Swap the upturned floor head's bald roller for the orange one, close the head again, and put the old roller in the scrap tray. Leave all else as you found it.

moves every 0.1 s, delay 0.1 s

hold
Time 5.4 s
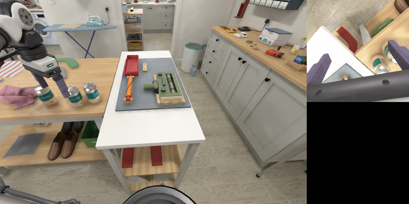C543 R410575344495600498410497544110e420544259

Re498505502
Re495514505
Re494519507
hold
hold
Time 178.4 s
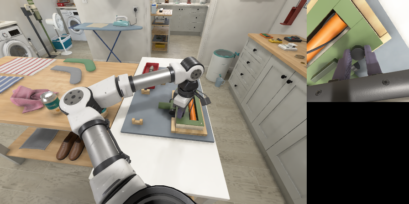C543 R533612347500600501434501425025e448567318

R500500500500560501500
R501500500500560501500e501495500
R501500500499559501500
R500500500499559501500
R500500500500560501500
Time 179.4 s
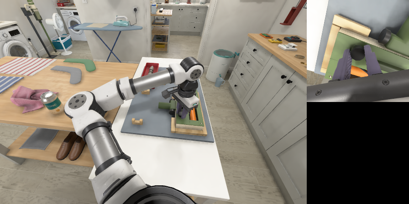C543 R533613347500600500451500587026e448572319

R500500500500449500500
R500500500500442500500
R500500500500441500500
R500500500500441500500
R500500500500441500500
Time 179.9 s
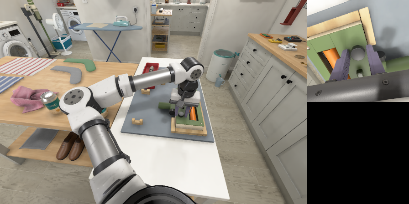C543 R533613348500600501400500509032e448567318

R500500500500440500500
R500500500500440500500
R500500500500441500500
R500500500501441500500
R500500500501440500500
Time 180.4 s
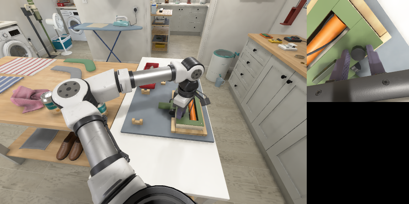C543 R533613348499600501449500414032e448559316

R500500500500440499500
R500500500500441499500
R500500500500441500500e502487496
R500499500500441500500e501499500
R500500500500441500500
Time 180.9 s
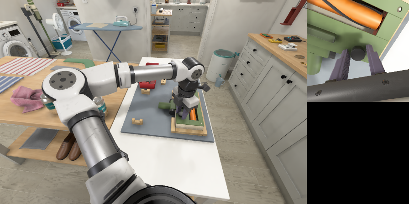C543 R533613348499600500555501417032e449550313

R500500500501441500500e499503501
R500500500501440500500
R500500500500440499500e501500500
R500500500500441500500e499503501
R500500500500441500500e500500500
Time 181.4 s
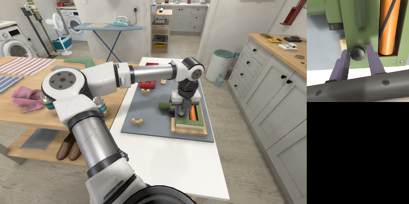C543 R533613348500600501599500514032e448550313

R500500500500441500500e500502501
R500500500500440500500e499499499
R500500500500444500500
R500500500500465500500
hold
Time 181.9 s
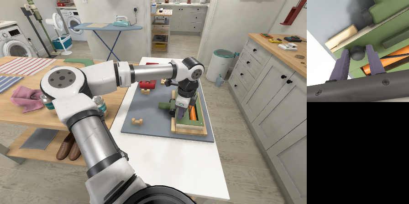C543 R533613347500600500538500593032e449549313

hold
hold
R500500500500508500468
R500500500500518500500
R500500500500535500500
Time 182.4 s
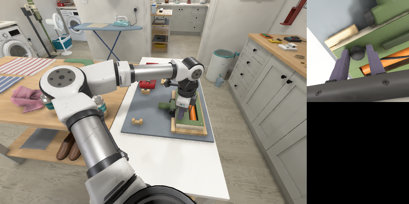C543 R533613348500600500541500591032e449548312

R500500500500551500500
R500500500500558500500
R500500500500559500500
R500500500500559500500e499520506
R500500500500559500500
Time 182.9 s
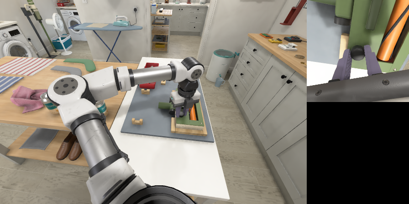C543 R533613347500600500599500517025e448555315

R500500500500559500500
R500500500500560500500
R500500500500560500500
R501500500500559500500
R501500500500559500500
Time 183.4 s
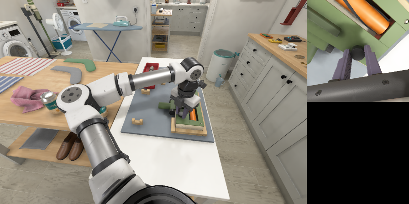C543 R533613347500600501558501419025e447564317

R500500500500560500500
R500500500500560501500e500499500
R500500500500559501500e501496500
R501500500500559500500
R501500500500560500500e501503501
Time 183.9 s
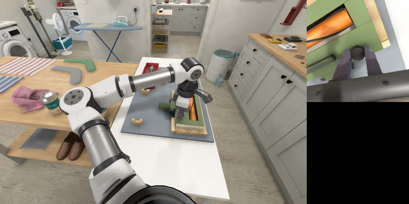C543 R533613348500600501452501412025e448567318

R501500500500560500500e499492498
R500500500500559501500
R500500500500559501500
R500500500499560501500e502498501
R500500500499560501500e500492499
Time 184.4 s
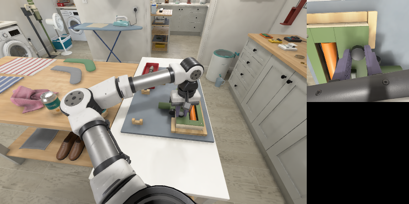C543 R533613347500600501400500505025e448568318

R500500500500559501500
R500500500500559501500
R500500500500554501510
R500500500500527500507
R500500500500496500500
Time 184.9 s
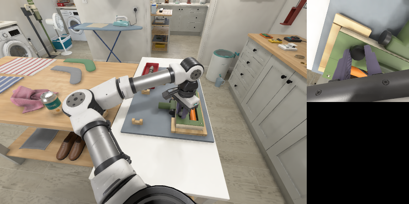C543 R533613347500600500452500588025e448570318

R500500500500468500500
R500500500500449500500
R500500500501442500500
R500500500500441500500
R500500500500440500500
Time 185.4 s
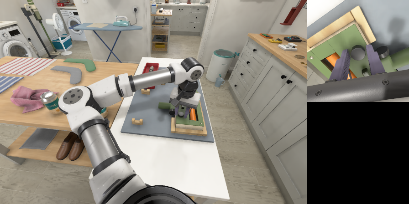C543 R533613347500600501405499531032e448566317

R500500500500440500500
R500500500500441500500
R500500500500441499500
R500500500500440499500
R500500500500440500500
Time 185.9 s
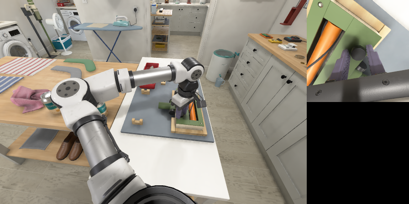C543 R533613348500600501431500428032e448558315

R500500500500441500500
R500500500500441500500
R500500500500441500500e501494498
R500500500501440500500e500500500
R500500500501440500500
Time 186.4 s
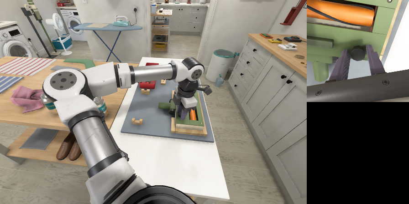C543 R533613348499600500535500406032e449550313

R500499500500441500500e499501500
R500500500500441499500
R500501500500441499500e499505501
R500500500500441500500e500502501
R500500500500440500500e501496499
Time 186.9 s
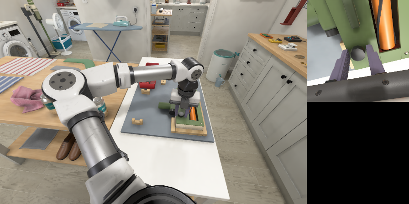C543 R533613347500600500600500491032e448550313

R500500500500440500500e500500500
R500500500500441500500e500500500
R500500500500441500500e499504501
R500500500500446500468e500500500
R500500500500473500500
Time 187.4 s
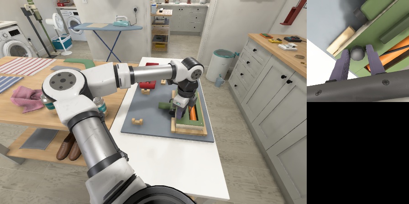C543 R533613348500600500552500585032e448551313

R500500500500504501500
R500500500500532500500
R500500500500551500500e497518505
R500500500500559500500
R500500500500560500500
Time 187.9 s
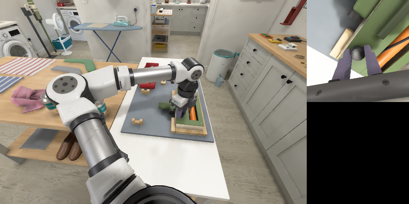C543 R533613347500600501581500558025e448554314

R500500500500560500500
R500500500500559500500
R500500500500559500500
R501500500500560500500
R501500500500560501500e502516505
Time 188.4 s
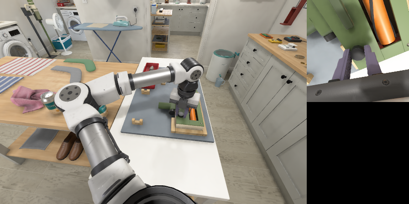C543 R533613347500600501588500452025e447563316

R500500500500559501500
R500500501500559500500
R501500500500560500500e501497500
R501500500500560500500e501492499
R501500500500559500500
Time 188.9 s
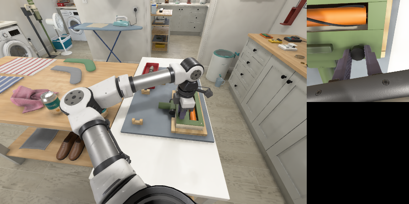C543 R533613347500600501494501400025e448568318

R500500500500559500500
R500500500500560500500e500495499
R501500500500560501500
R501500500500559501500
R500500500499559500500e502506502
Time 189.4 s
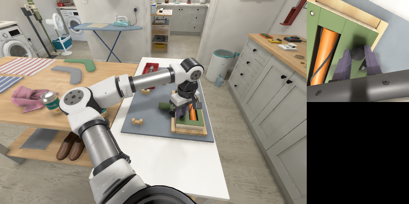C543 R533613348500600501408500461025e448567318

R500500500499560501500e500492499
R500500500500560501500
R500500500500560500500
R500500500500561500500
R500500500500557500500
